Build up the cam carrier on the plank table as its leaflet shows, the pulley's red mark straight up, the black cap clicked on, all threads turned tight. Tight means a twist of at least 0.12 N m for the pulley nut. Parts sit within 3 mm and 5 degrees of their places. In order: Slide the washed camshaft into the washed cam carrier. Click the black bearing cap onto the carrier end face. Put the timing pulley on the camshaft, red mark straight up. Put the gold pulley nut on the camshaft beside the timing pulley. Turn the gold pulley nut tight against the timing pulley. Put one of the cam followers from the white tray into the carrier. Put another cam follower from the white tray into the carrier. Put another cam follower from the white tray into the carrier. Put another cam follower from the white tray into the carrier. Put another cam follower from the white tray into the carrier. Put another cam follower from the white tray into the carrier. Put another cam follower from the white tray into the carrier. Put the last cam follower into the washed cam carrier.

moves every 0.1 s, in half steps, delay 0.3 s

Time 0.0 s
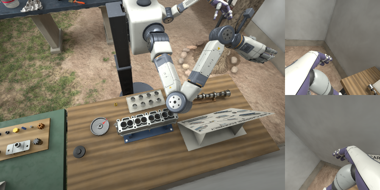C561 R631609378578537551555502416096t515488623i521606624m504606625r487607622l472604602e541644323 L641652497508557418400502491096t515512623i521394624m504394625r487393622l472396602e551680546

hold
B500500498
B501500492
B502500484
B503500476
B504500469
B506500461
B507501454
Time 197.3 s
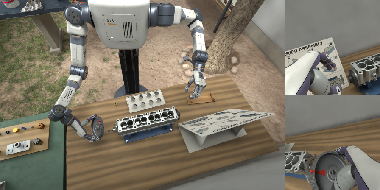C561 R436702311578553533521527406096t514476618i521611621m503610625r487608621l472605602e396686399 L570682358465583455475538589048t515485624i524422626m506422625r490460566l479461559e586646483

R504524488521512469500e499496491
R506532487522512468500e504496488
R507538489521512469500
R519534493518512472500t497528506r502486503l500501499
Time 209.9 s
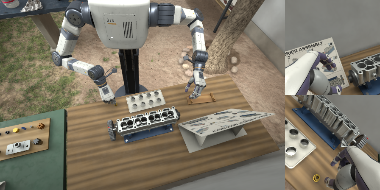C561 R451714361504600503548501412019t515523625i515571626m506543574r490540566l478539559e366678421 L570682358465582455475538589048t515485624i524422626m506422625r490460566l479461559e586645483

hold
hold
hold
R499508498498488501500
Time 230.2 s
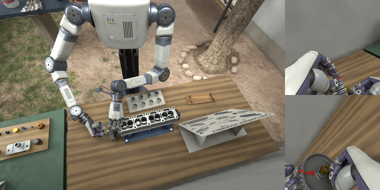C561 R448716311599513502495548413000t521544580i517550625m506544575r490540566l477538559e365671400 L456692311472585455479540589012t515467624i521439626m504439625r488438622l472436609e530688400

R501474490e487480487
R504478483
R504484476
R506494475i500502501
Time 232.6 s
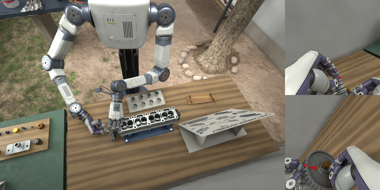C561 R447713313599513502496549413000t521544580i517548624m506544575r490540566l477538559e362668401 L456693311472585455479540589012t515466624i521439626m504439625r488438622l472436609e530688400

R503498482 Lt495509501
Ri500502501
Ri499503501
Ri499504501
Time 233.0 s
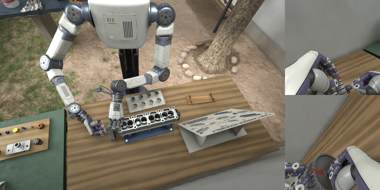C561 R448709310599513502496549413000t521544580i518545623m506544575r490540566l477538559e361667398 L456692311472585455479540589013t515467624i521439626m504439625r488438622l472436609e530688400

Ri499504501
R502506492e500496493
R503508486
R505514481
R505518478i499504501
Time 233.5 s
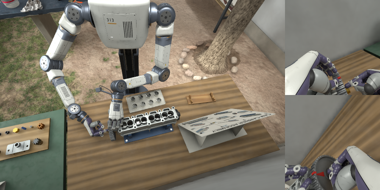C561 R449709309599512502496548413000t521544580i518545624m506544575r490540566l477538559e362667397 L456693311472585455479540589013t515467624i521439626m504439625r488438622l472436609e530688400

R503524482i499505502
R502528492i499505502 Lt495508502
R500530500
R499528506i499505501
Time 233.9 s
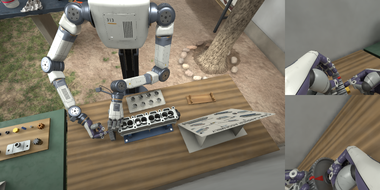C561 R449710306599512502496548413000t521544580i518544623m506544575r490540566l477538559e364667395 L456693311472585455479540589013t515467624i521439626m504439625r488438622l472436609e530688400

R497520511 Lt495509501
R493514516i500499500 Lt495510501
R493508519i501496499
R494502520
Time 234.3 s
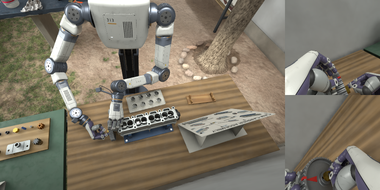C561 R449715307599512502496548413000t521544580i517551625m506544575r490540566l477538559e367670396 L456693311472585455479540589012t515466625i521439626m504439625r488438622l472436609e530688400

R495494519i500499500 Lt495510501
R495486515i500498499
R496482509i500498499
R499476503i500498499
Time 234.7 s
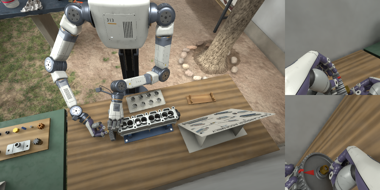C561 R448716311599513502496549413000t521544580i517549625m506544575r490540566l477538559e366671399 L456693311472585455479540589012t515466624i521439626m504439625r488438622l472436609e530688400

R501476494i501496499
R503474486 Lt495509502
R505478478i500499500
R505488478i499502501
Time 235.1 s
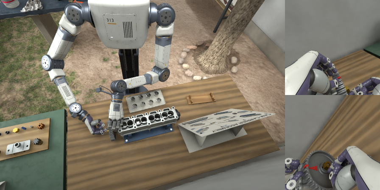C561 R448713313599513502496549413000t521544580i517548624m506544575r490540566l477538559e362669400 L456693311472585455479540589013t515467624i521439626m504439625r488438622l472436609e530688400

R506498475
R506504475
R506512475
R505520478
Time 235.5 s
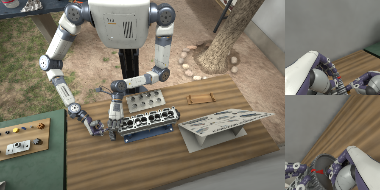C561 R448709310599513502496548413000t521544580i518545624m506544575r490540566l477538559e361666398 L456693311472585455479540589012t515467624i521439626m504439625r488438622l472436609e530688400

R504526483
R504528491i499504501
R500530500
R498530508
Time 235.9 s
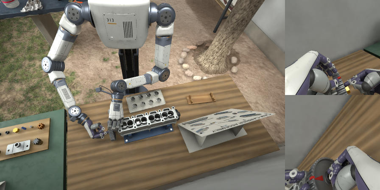C561 R449710306599512502496548413000t521544580i518545624m506544575r490540566l477538559e364668395 L456693311472585455479540589013t515467624i521439626m504439625r488438622l472436609e530688400

R495524515i499505501 Lt495508502
R494516520
R493508523e486496516
R493500523e481492514
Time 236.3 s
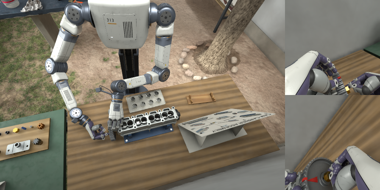C561 R450715306599512502496549413000t521544580i517548625m506544575r490540566l477538559e368671396 L456693311472585455479540589013t515467624i521439626m504439625r488438622l472436609e530688400

R494494518i500502501 Lt494510501
R497486514
R497480511
R500476504i500499500
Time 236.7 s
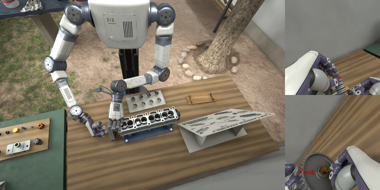C561 R448716311599513502495549413000t521544580i517550625m506544575r490540566l477538559e365671399 L456692311472585455479540589012t515466625i521439626m504439625r488438622l472436609e530688400

R499476494i500499500 Lt495510501
R501472483i501492498
R503470475i502490497 Lt495511501
R505468466i502488497
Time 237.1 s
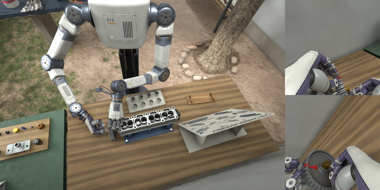C561 R448714314599513502495549413000t521544580i516557627m506544575r490540566l477538559e362668400 L456693311472585455479540589012t515466624i521439626m504439625r488438622l472436609e530688400

R508468460i502487496
R511470453i502487496
R511474449i503486495
R512478450i503486495 Lt496510502
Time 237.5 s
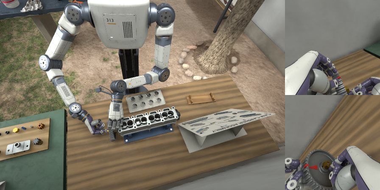C561 R448714313599515504496551414000t521544580i516556627m506544575r490540566l477538559e361666399 L456693311472585455479540589013t515467623i521439626m504439625r488438622l472436609e530688400

R512482458i503486495
R505516490
R497530502i499502501 Lt495509502
R495530508i499504502
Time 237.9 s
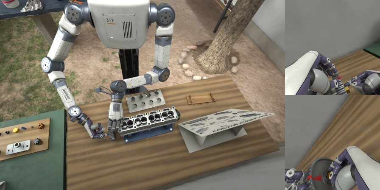C561 R450710306599512502496549413000t521544580i518547624m506544575r490540566l477538559e364668395 L456693311472585455479540589013t515468624i521439626m504439625r488438622l472436609e530688400

R496530512i499505502 Lt494508502
Ri499500500
Lt494509502
R500504500
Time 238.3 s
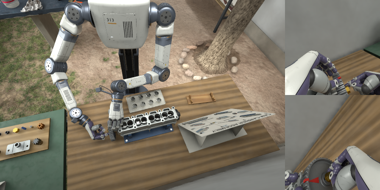C561 R450714306599512502496548413000t521544580i518548625m506544575r490540566l477538559e367670395 L456693311472585455479540589013t516467624i521439626m504439625r488438622l472436609e530688400

hold
R500504500
R497504507i500498499
R495506515 Lt495510501
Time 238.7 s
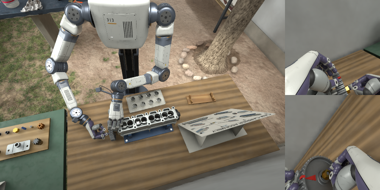C561 R449716307599513502496548413000t521544580i517549625m506544575r490540566l477538559e367671397 L456692311472585455479540589012t515466625i521439626m504439625r488438622l472436609e530688400

R493504519i500497499
R494498520i499499500 L502518496
R496490517
R497484514i500496499
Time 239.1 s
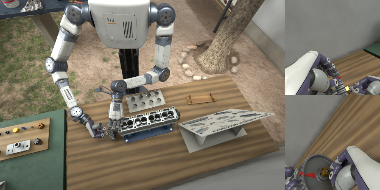C561 R449716309599513502496549413000t521544580i517549625m506544575r490540566l477538559e367671398 L456692311472585455479540589012t515466625i521439626m504439625r488438622l472436609e530688400

R497478507i500497499
R500476500e481480493
R503474489e487480487
R504478483e494484483
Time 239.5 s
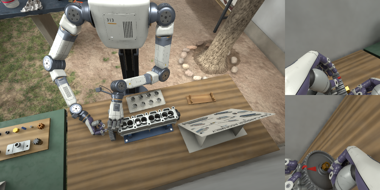C561 R448714313599513502495549413000t521544580i517549625m506544575r490540566l477538559e363670401 L456692311472585455479540589013t515467624i521439626m504439625r488438622l472436609e530688400

R504488479i500501500
R504494476i500502501
R505500474 Lt494510501
R508508474i500502501
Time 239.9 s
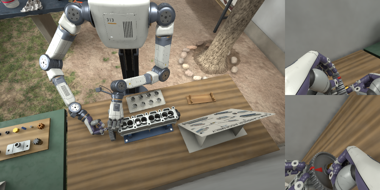C561 R448710312599513502496548413000t521544580i518546624m506544575r490540566l477538559e361666399 L456692311472585455479540589013t515467624i521439626m504439625r488438622l472436609e530688400

R507516477i499503501
R505522481
R502528487i499506502 Lt495509501
R500532496i499507502
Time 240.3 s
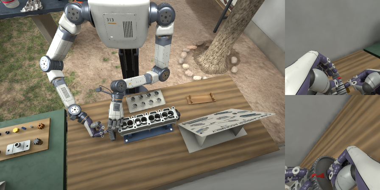C561 R449709308599512502496548413000t521544580i518543623m506544575r490540566l477538559e363666396 L456693312472585455479540589013t515468624i521439626m504439625r488438622l472436609e530688400

R498530504i499505502 Lt495508501
R497528511
R496518517 Lt494508501
R495512519i500498500
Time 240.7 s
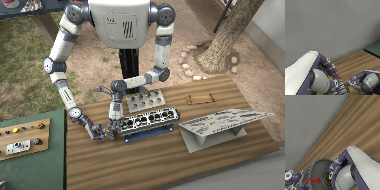C561 R450713306599512502496548413000t521544580i517549625m506544575r490540566l477538559e367669395 L456693311472585455479540589013t515468624i521439626m504439625r488438622l472436609e530688400

R494504520
R494498520i501497499
R495488515i500498499
R497484514 Lt495508502
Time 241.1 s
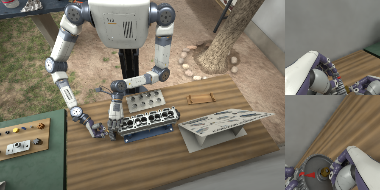C561 R449716309599513502496549413000t521544580i517550625m506544575r490540566l477538559e367671398 L456693311472585455479540589013t515467624i521439626m504439625r488438622l472436609e530688400

R500478507i500499500
R500478500
R501478490
R504480483i500502501
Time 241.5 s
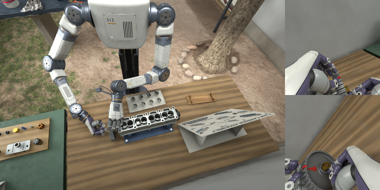C561 R448714313599513502495549413000t521544580i517546624m506544575r490540566l477538559e363670400 L456693311472585455479540589012t515466624i521439626m504439625r488438622l472436609e530688400

R505486481
R505492478
R506500475i499503501
R507508472e515502479
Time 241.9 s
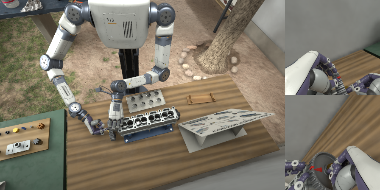C561 R449710312599512502496548413000t521544580i518546624m506544575r490540566l477538559e361667399 L456693311472585455479540589012t515466624i521439626m504439625r488438622l472436609e530688400

R507516477
R505522481i499506502 Lt495509502
R503528489
R501532494i499505502 Lt495510502
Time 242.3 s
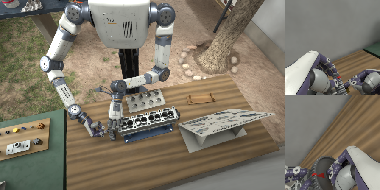C561 R450709308599512502496548413000t521544580i518544623m506544575r490540566l477538559e363667396 L456693311472585455479540589012t515466624i521439626m504439625r488438622l472436609e530688400

R498530504
R497528511i499503501
R495518515i500499500
R494512518i500498499
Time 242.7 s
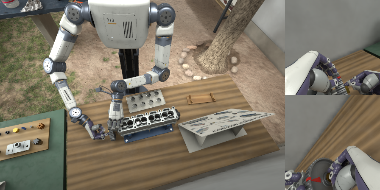C561 R450713306599512502496548413000t521544580i517550625m506544575r490540566l477538559e366669395 L456693311472585455479540589012t515466624i521439626m504439625r488438622l472436609e530688400

R494504520i501497499 Lt495511501
R494498520i500498500
R496490517i500498499
R496484512
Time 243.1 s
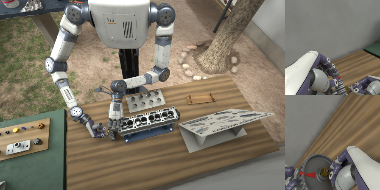C561 R449716309599513502496549413000t521544580i517550625m506544575r490540566l477538559e367671398 L456693311472585455479540589012t515466624i521439626m504439625r488438622l472436609e530688400

R500478507
R500478500
R501486497i500501501
Lt495509502
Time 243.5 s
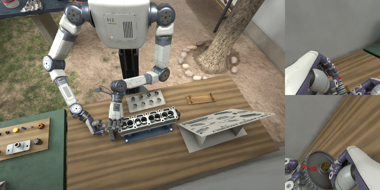C561 R448714313599513502496549413000t521544580i518546624m506544575r490540566l477538559e363669400 L456693311472585455479540589013t515468624i521439626m504439625r488438622l472436609e530688400

Ri500502501 Lt495508502
hold
hold
Ri499501500 Lt495509501
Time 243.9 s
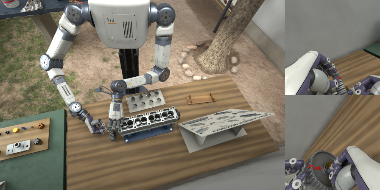C561 R448711313599513502496548413000t521544580i518546624m506544575r490540566l477538559e361667400 L456692311472585455479540589013t515467624i521439626m504439625r488438622l472436609e530688400

hold
R500504496
Ri500502501
R500504496i500502501
hold
Ri499503501
hold
